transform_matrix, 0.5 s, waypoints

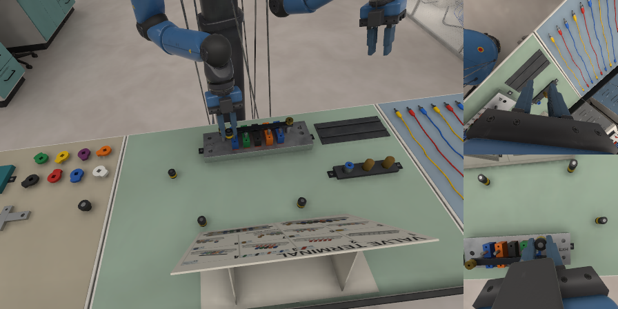R 349 -148 143, 31 -6 -95, -14 -99 1, 23. L 342 333 264, 31 14 -94, 86 39 34, 31. Base. Camera 807 -270 659, -58 16 -80, 35 93 -7
right matrix: 0.940 -0.138 0.312 0.349 -0.127 -0.990 -0.056 -0.148 0.317 0.013 -0.948 0.143; gripper: 0.023
left matrix: -0.409 0.858 0.309 0.342 0.912 0.386 0.138 0.333 -0.001 0.338 -0.941 0.264; gripper: 0.031
base: 0.000 0.000 0.000

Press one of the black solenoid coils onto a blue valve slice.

right matrix: 0.920 -0.255 0.299 0.317 -0.242 -0.967 -0.081 -0.122 0.309 0.002 -0.951 0.120; gripper: 0.013
left matrix: -0.401 0.862 0.310 0.342 0.916 0.378 0.135 0.333 -0.001 0.338 -0.941 0.264
base: 0.001 -0.001 0.000
